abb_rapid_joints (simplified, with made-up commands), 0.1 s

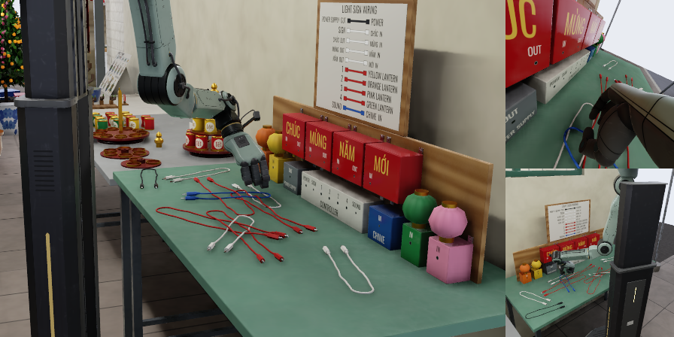R joints -66 7 74 -35 -99 140, 363 291 37, 23 9 -97, 36 -93 0, 9, tips 22 37 129, 24 76 131, 8 52 90, -13 48 79. Torso joints 834. Base. Camera 313 -1598 546, 1 97 -23, 100 -1 2
MoveAbsJ [-66.0,6.8,73.6,-34.9,-98.8,139.9], v10, fine, tool0;
g_MoveTo 8.6;
Set_thumb [22.4,36.6,128.9];
Set_index [23.8,76.4,130.9];
Set_middle [7.9,52.2,89.9];
Set_ring [-13.5,48.2,79.4];
Set_torso [834.0];
Set_base [0.0,0.0,0.0];

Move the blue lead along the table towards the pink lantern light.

MoveAbsJ [-65.3,8.7,68.5,-34.8,-95.9,141.1], v300, fine, tool0;
Set_thumb [22.4,36.4,129.0];
Set_index [23.8,76.6,131.0];
Set_middle [7.9,52.3,90.4];
Set_ring [-13.5,48.1,79.4];
